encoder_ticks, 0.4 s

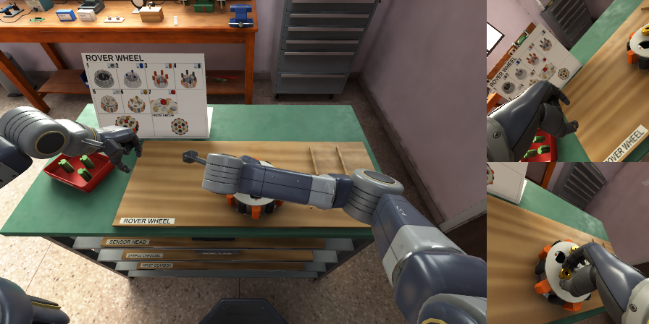R joints 6 58 -82 95 21 -110 102, 452 5 95, 0 1 -100, 89 -45 0, 20, tips 13 28 125, 23 64 125, 6 63 126, -10 42 56, -22 41 51. L joints 79 83 -90 109 72 -57 18, 474 297 173, 0 0 -100, -96 26 0, 23, tips 15 -20 125, 15 -73 126, 7 -44 74, -10 -40 66, -21 -39 60. Torso joints 604. Base. Head 0 52. Camera 109 3 639, 61 0 -79, 0 -100 0
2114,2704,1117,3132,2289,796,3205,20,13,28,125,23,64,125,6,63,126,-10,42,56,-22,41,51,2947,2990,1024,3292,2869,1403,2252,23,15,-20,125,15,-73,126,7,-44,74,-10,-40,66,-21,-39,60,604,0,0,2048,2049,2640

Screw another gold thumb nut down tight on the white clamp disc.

2346,2770,991,3252,2410,1187,2748,30,14,24,125,23,68,126,6,69,125,-10,41,59,-22,40,54,2948,2990,1024,3292,2870,1403,2251,23,15,-20,125,14,-73,126,6,-43,74,-10,-40,66,-21,-39,60,604,0,0,2048,2050,2639
